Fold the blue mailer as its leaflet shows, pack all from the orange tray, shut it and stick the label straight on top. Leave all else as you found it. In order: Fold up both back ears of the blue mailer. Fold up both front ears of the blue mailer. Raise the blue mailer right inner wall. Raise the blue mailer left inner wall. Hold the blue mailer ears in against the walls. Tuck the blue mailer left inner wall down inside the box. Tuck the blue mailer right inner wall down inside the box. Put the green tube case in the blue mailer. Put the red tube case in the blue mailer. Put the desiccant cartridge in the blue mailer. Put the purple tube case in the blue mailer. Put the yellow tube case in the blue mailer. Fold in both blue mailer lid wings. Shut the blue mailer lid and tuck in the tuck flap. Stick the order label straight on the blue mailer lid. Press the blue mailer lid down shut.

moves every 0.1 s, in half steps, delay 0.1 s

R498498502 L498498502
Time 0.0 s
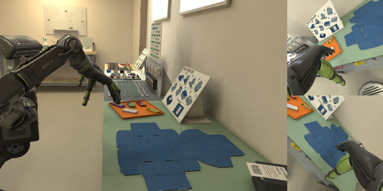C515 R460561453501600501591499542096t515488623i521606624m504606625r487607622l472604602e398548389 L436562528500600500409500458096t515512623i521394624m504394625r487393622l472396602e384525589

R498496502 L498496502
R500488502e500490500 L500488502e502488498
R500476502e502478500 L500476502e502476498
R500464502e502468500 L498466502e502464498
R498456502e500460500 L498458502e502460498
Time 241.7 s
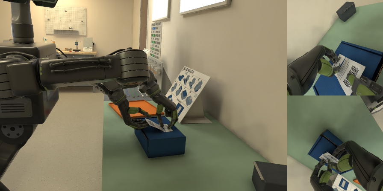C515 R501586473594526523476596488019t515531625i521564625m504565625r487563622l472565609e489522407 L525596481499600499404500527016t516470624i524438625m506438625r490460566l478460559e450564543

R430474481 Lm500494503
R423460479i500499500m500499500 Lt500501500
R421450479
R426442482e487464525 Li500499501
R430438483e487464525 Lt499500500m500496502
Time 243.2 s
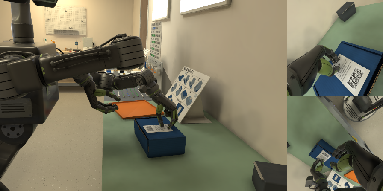C515 R473567466594526523476596488017t515531625i521562625m504563625r487563622l472565609e486513415 L522596480500600499404500527014t514466624i524437626m507437625r490460566l478460559e449564544

L449510485i500501500
L449512485t502507502
L452512486t502507502m500500501
L452510486t501506501
L454510486t500502500
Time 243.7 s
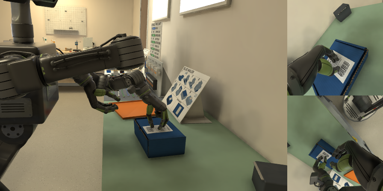C515 R472567466594526523476596488017t515531625i521562625m504563625r487563622l472565609e486513415 L511596477500600499404500526018t515471625i524438626m507436626r490460566l478460559e446567546

L469510491m499500501
L485508495t500499500m499501501
L491508498t500499499
Lt500498499m500501500
L493508497500500502500t500498499
L496510491497498488500m501502500
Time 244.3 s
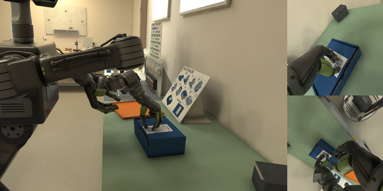C515 R473567466594526523476596488017t515531625i521562625m504563625r487563622l472565609e486513415 L508596476500600499404500527018t515470624i524438626m506437626r490460566l478460559e445568547

L499508480493498477500t500499500
L505508470494500483500
L515510466e514506480
L533510482501500504500t504498501m500499500
L548510503502500510500t505498501
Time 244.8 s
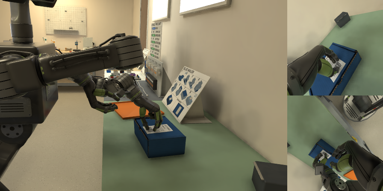C515 R472567466594526523476596488017t515531625i521562625m504563625r487563622l472565609e486513415 L512596470510599496404511526017t513470624i524438626m507438626r490460566l478460559e446569544

L555510518503500514500
L552510523503500514500t503497500
L546510531504500509500t500495499
L535508537504500507500t498495499
L515510548t496496499m500499500
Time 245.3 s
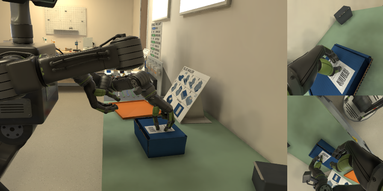C515 R472567466594526523476596488017t515531625i521562625m504563625r487563622l472565609e486513415 L524596476499600498404500527014t519468625i524439625m506439625r490460566l478460559e451564541

L492508553t496498499
L466508539501500496500t497501499i500498500m500498501
L450508515498500492500m500498501
L440508497498500490500t498504500
L438508488498498490500t499504501
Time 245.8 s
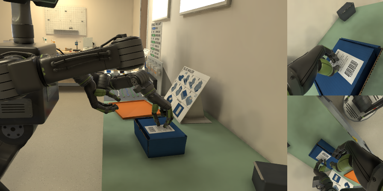C515 R473567466594526523476596488017t515531625i521562625m504563625r487563622l472565609e486513415 L518596484504600497404505527013t515465623i524437625m506437625r490460566l478460559e443567550

L440506481498500490500t499506502
L448506477498500490500t500507502e476514512
L471506470t501508503i500501500m500501500
L490508465t502509503
L498508472t503509503
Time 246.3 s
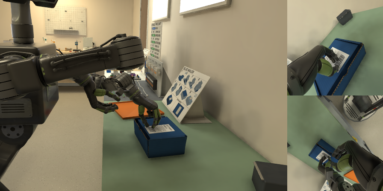C515 R472567467594526523476596488017t515531625i521562625m504563625r487563622l472565609e486513415 L508596478513599495404513526013t512466623i524438625m507437625r490460566l478460559e440570551

Lt505508502
Lt507507502
Lt508507502
R497498497t500495500i500506500m500506500r500506500l500506500 L495508495t509513501i500494500m500495500
R497494486t500483500i500518500m500513500r500516500l500514501 L495490495t510527500i500482500m500483500
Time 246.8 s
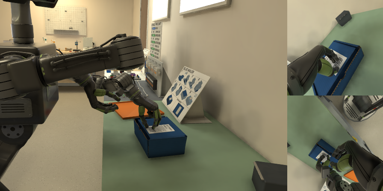C515 R472567466594526523476596488019t515530625i521564625m504564625r487564622l472566609e486513415 L508596476512599496404513526018t513470625i524437625m507437625r490460566l478460559e441570550

R498490472t500474500i500525500m500526500r500522500l499524499e500476482 L495468495t508539497i500478500m500479500
R498488457i500520500m500521500l500519499e493448471 L496452501t502528497i500480500m500480500
R496484448r500512499e489434461 L494448508t496506499m500488500
R495482444e493452452 L485442524500502500500t495493501
R495482444r500504500l501501500e499474449 L476434540502506500500
